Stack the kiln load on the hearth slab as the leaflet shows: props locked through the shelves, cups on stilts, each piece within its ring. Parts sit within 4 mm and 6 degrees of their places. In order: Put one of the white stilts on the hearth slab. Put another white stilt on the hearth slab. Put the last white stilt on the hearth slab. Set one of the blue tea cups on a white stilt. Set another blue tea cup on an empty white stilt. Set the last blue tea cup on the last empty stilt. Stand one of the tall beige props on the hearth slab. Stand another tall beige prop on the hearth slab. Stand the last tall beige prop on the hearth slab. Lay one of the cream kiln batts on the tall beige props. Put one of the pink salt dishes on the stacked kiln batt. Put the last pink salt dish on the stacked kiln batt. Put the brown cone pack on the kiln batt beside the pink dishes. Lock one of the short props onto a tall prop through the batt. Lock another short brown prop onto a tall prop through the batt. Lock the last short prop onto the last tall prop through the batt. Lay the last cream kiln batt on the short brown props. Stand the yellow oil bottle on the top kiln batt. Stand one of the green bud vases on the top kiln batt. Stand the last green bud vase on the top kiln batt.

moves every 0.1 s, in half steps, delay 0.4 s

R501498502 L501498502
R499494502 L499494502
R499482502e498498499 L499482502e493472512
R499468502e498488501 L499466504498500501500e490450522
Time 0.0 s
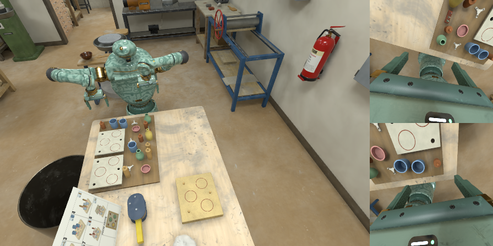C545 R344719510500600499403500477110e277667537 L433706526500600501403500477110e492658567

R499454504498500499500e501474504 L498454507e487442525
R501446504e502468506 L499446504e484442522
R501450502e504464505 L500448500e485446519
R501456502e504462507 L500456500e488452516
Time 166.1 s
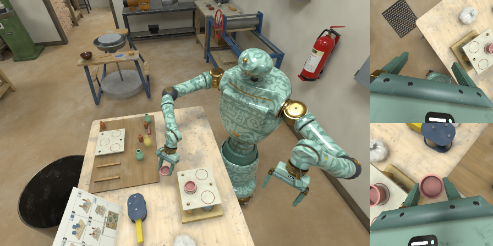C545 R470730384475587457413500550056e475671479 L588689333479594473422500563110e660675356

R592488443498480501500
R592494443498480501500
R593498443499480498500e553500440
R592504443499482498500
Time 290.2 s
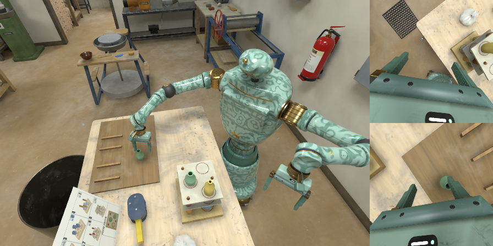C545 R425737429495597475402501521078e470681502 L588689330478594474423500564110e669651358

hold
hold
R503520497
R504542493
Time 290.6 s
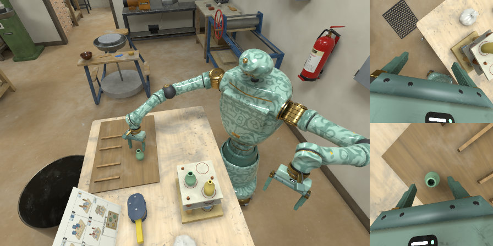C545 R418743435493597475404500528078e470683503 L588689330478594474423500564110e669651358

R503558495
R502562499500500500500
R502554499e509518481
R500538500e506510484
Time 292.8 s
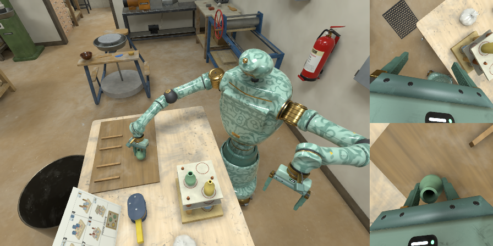C545 R421757433493597475404500528051e472689500 L587689329478594474423500564110e669651358

R582440459
R582442459e495470476
R582442459e496466472
R580440459502500499500
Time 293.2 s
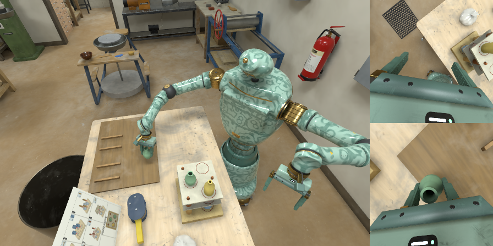C545 R439743424492596475404500528051e470683504 L588689329478594474423500564110e669651358

R580440461
R580442461
R580442459
R580444459
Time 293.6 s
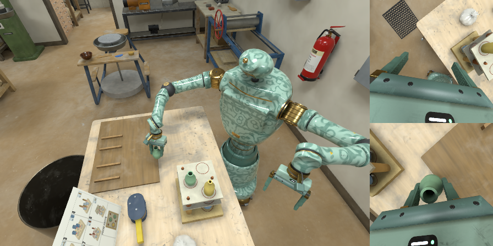C545 R454732416492596475404500528051e469678501 L588689329478594474423500564110e669651358

R582448459
R585460458
R591472456
R591482454
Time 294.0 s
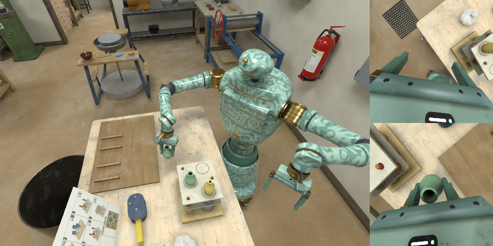C545 R473718406492597475404500528051e471669490 L588689330478594474423500564110e669651358

R593488453
R591490454
R587492457
R571492464
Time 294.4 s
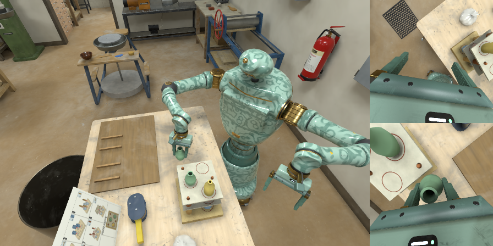C545 R492710396492597475404500528051e476663476 L588689330478594474423500564110e669651358

R549494475
R526496488
hold
hold
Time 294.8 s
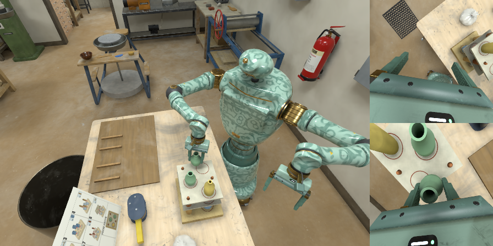C545 R511708386493597476404500528051e484659463 L588689329478594474423500564110e669651358

hold
R499514502499500498500
R497530505499500496500
R497532503
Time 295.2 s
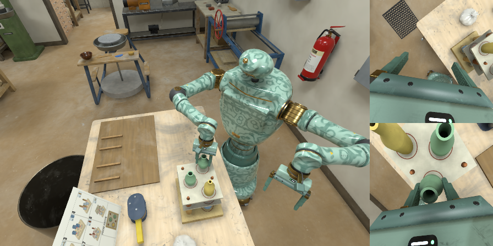C545 R516708383493597475404500528051e486659461 L588689329478594474423500564110e669651358

R499524502
R501514502
hold
hold
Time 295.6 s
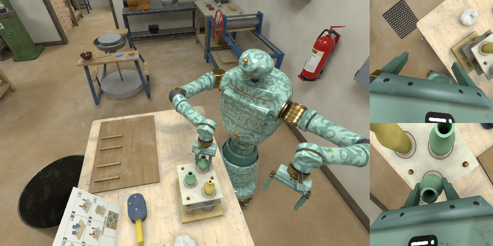C545 R516712384494597475404502528051e485663462 L588689329478594474423500564110e669651358

hold
R500500500500500500516
hold
hold
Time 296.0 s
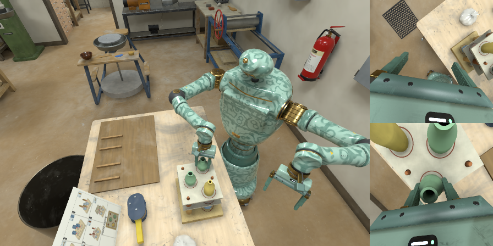C545 R516715384494597474404502528051e485664462 L588689330478594474423500564110e669651358

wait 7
R501470502
R504440505500500500514
R522428525
R543434548502500499526
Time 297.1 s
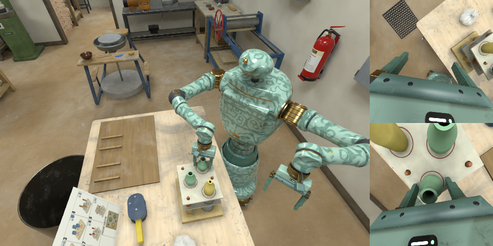C545 R516715384494597474404502528067e485664462 L588689329478594474423500564110e669651358

R557448564
R561462571502500499509
R552474564
R539482545e500480508
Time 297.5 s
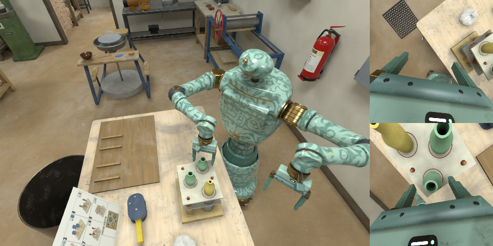C545 R518705386494596474404502528081e485657463 L588689329478594474423500564110e669651358

R521492523e501494502
hold
R501500502
hold
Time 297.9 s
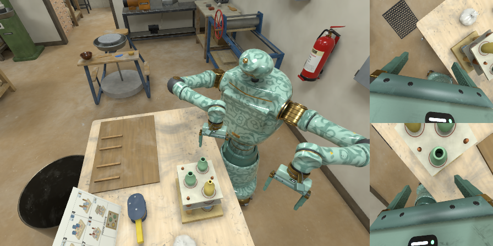C545 R531695401494597474404502528110e484645467 L588689330478594474423500564110e669651358

hold
hold
hold
hold
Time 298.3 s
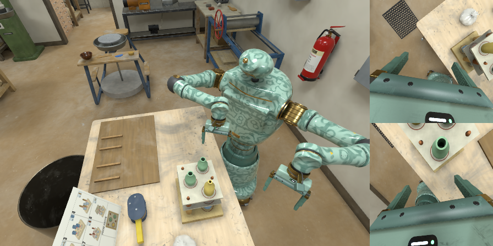C545 R532695402495597475404502528110e484645467 L588689329478594474423500564110e669651358

hold
hold
hold
hold
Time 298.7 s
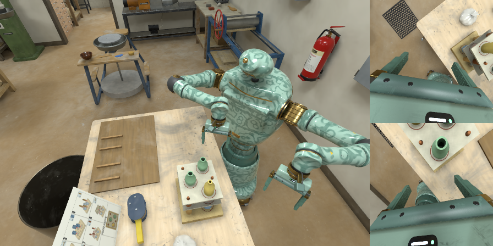C545 R532695402495597475404502528110e484645467 L588689329478594474423500564110e669651358

hold
hold
hold
hold
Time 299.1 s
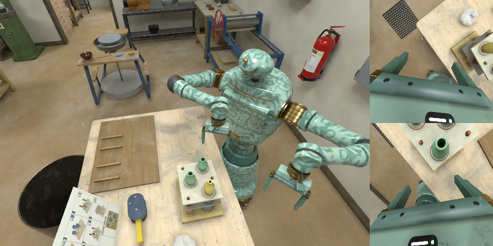C545 R532695402495597475404502528110e484645467 L588689330478594474423500564110e669651358

done
